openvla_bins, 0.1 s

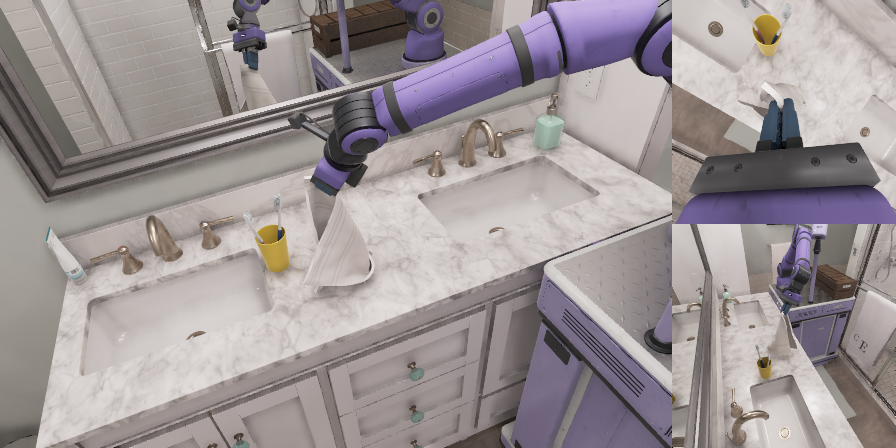R -17 -76 839, -28 41 87, 44 -75 49, 3. Camera 1669, -12 -77 -63

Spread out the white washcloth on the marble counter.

124 124 109 121 120 134 1
